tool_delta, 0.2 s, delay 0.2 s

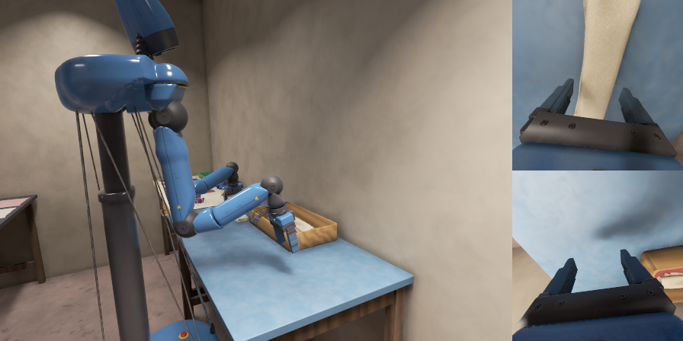R 94 429 946, 23 97 9, -42 1 91, 80. L -150 487 1631, 0 100 0, 91 0 41, 84. Base. Camera 541, -1 17 99, 100 4 0

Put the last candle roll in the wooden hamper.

R500500500 L500500505
